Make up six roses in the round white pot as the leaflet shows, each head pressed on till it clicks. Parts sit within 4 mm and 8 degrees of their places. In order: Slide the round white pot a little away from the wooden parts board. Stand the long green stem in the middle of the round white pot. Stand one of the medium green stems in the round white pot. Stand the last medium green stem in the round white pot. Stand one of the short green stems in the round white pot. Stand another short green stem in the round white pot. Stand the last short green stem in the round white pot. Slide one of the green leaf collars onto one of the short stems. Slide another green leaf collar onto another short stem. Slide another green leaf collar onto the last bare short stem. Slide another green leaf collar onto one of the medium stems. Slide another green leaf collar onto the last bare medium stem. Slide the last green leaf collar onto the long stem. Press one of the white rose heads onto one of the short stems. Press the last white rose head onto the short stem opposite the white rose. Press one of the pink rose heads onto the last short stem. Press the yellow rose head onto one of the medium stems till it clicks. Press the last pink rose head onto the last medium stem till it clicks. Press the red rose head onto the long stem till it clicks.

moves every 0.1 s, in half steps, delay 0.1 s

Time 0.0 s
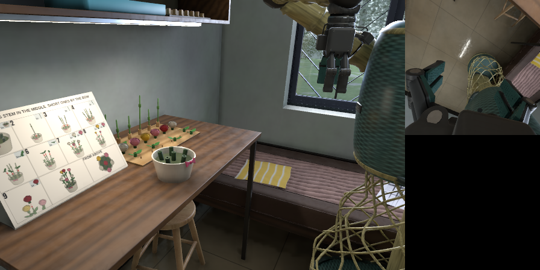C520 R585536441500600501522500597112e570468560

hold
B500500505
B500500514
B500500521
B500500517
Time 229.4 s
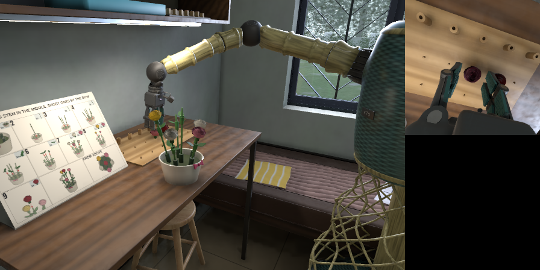C520 R447603567490599505546500589055e556506611

R504528501
R504538501
R500538500
R500532498
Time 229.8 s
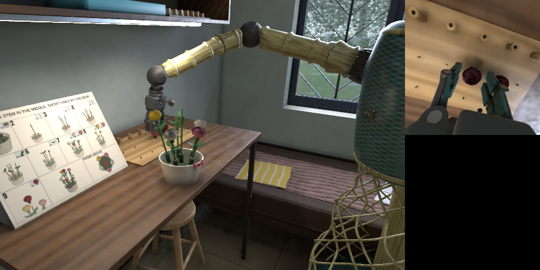C520 R447608568490599505546500589055e555508611

R502526498
hold
R500502500
hold
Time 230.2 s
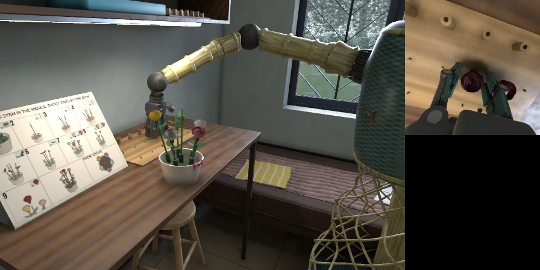C520 R447614568490599505546500589055e554510610

hold
R500500498500500500460
R502500500500500500460e501506504
R502498500500500500460e499508504
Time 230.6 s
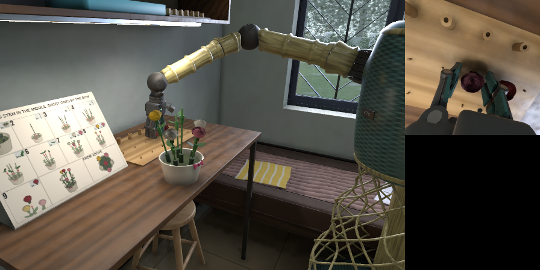C520 R447614567490599505546500589041e554511610

R500498500500500500490
R500496498500500500490
R500482498500500500490
R503462496
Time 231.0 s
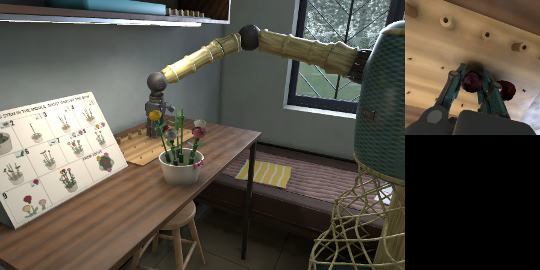C520 R447614568490599505546500589036e555511610

R508448487498502500500
R516446472498504498500
R528444452496504497500e510472503
R541444431494506497500e512468504
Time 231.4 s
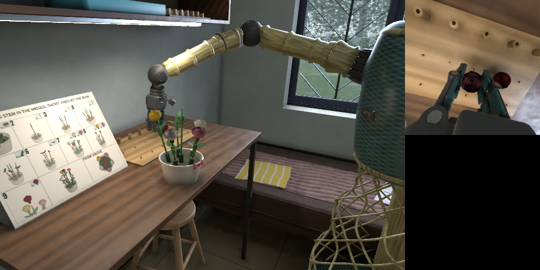C520 R449603564491600504548501588036e557504611

R550442425493508495500e514466504
R555442421491510495500e512468502
R555444421489510494500e512470502
R556446422489510492500e512468500
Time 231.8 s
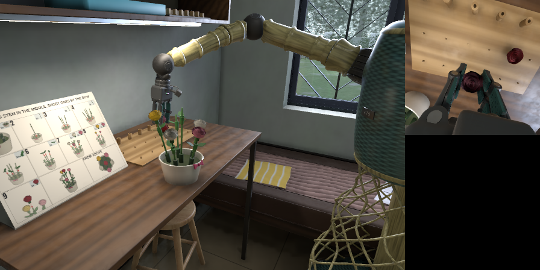C520 R458592550493600500552504585035e559498612

R556442422489512492500e510470500
R554440421489512494500e510472500
R550438423489512494500e509472495
R544438422491510495500e504472486
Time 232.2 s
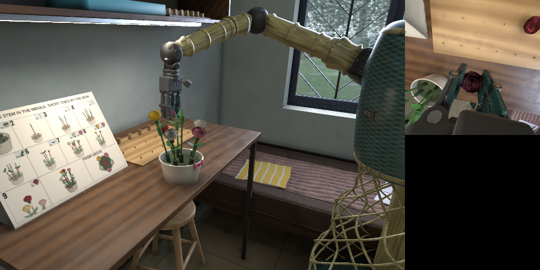C520 R472579531497600491560509579035e562490612

R533438416491510495500e496472475
R520440412493508495500e487474464
R503450411493506495500
R490464418494504497500
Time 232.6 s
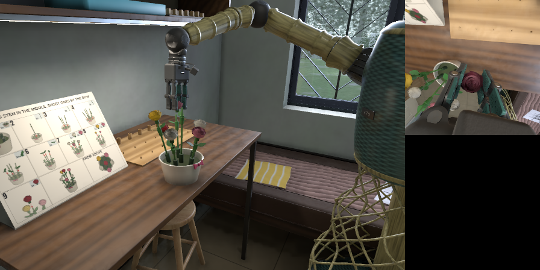C520 R477567516499599486565511575035e561485607

R487478437496504499500
R490490458e484500471
R495494479498502500500
hold
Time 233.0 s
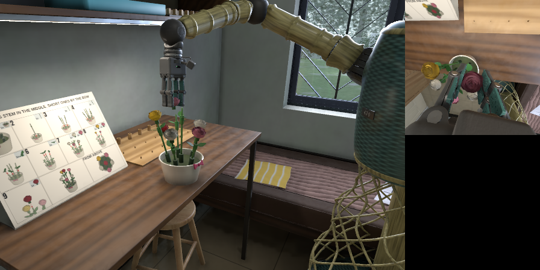C520 R476562502500599483568512573035e557482597

hold
hold
R511504494500500502500
R520510489499500504500
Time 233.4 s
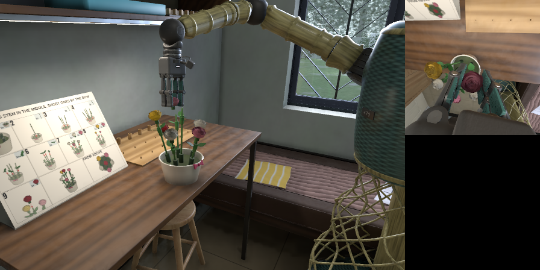C520 R475562501500599483568513572035e557482597

R516512488
R507512493
R503514494498500500500
R503514496
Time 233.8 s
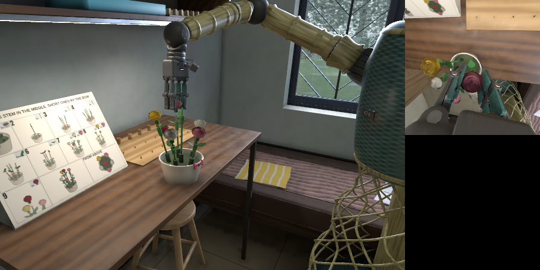C520 R478564499498598483568514572035e557482597

hold
hold
R500500498
hold
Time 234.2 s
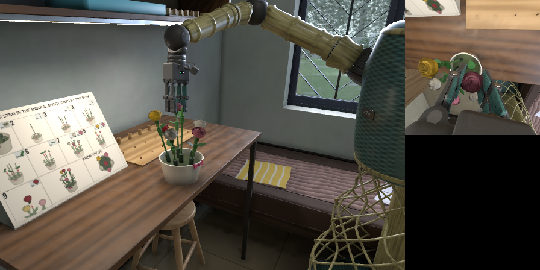C520 R478566499498598482568514572035e557483598

hold
hold
R500506498
R501512496
R501514494
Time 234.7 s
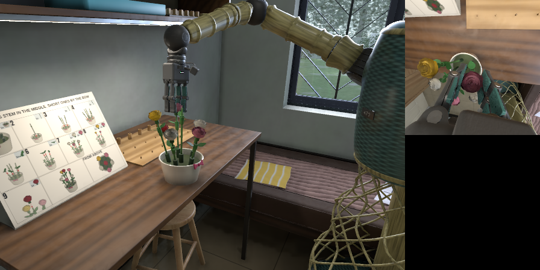C520 R478567499499598482568514572035e556483597

R503512494
R503514496
R503518496
R501520496
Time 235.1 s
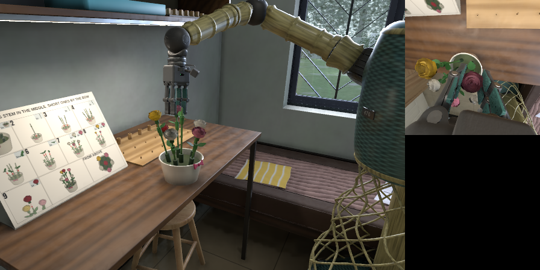C520 R478568498498598482568515572035e556483597

R500518498e494512499
R500508498e498508502
R500500502e500502502
R500498500e500500502
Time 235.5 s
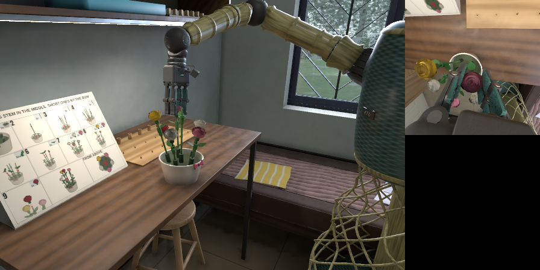C520 R478568498498598482568515572035e556484597

hold
hold
hold
R500498500500500500519
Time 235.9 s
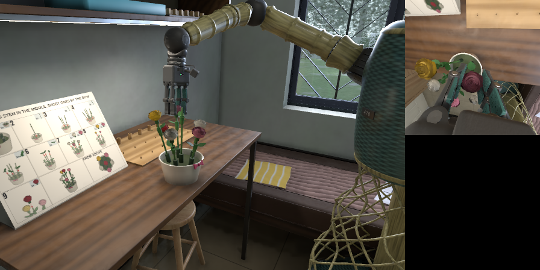C520 R478568498498598482568514572035e556484597

hold
hold
hold
R500496500
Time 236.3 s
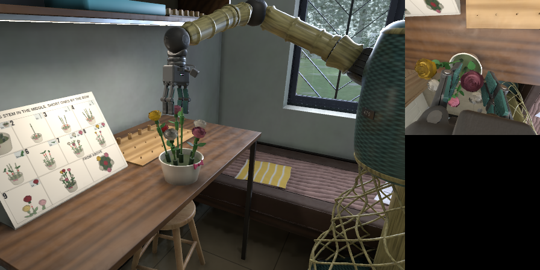C520 R478568498498598482568514572055e556484597

R499482504
R500466512
R508458529502498500500
R519462549504496501500e528490539
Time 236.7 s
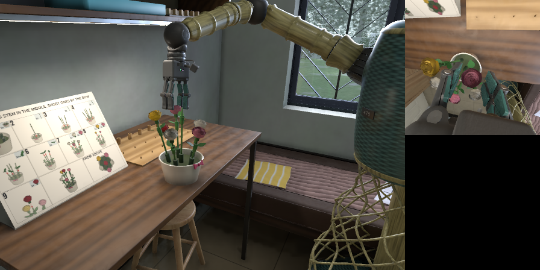C520 R478563500498598482568515572055e557482598

R532478570504496501500e539498561
R546500582504494499500e546506572
R552524583504492499500e548512572
R549542578506492499500e541520565
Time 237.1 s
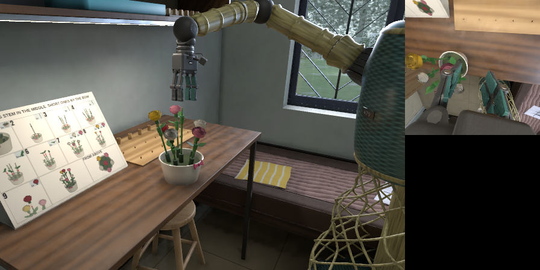C520 R486560516498599484565513575055e566481610

R529556577506492499500e530528555
R504562580506492499500e520532543
R481560582506490499500e510534530
R465556582508490499500e503530519
